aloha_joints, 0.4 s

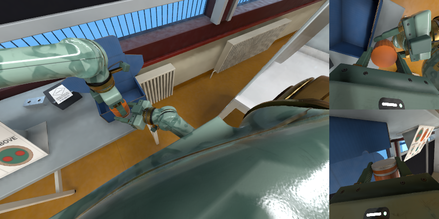R joints -8 6 -29 127 35 -45 -11, 396 13 975, 70 68 -23, -69 72 0, 61. L joints 103 14 -102 105 123 -94 35, 394 9 1019, 0 0 -100, -99 -13 0, 63. Torso joints 368. Base. Camera 112 -33 1387, 42 -25 -87, -50 -86 0
[1.802, 0.251, -1.783, 1.834, 2.145, -1.632, 0.609, 0.58, -0.139, 0.108, -0.499, 2.224, 0.604, -0.788, -0.189, 0.56, 0.368, 0.000, 0.000, 0.000]

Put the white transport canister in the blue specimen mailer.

[1.741, 0.257, -1.716, 1.833, 2.133, -1.727, 0.181, 0.49, -0.136, 0.111, -0.500, 2.223, 0.607, -0.787, -0.190, 0.47, 0.368, 0.000, 0.000, 0.000]
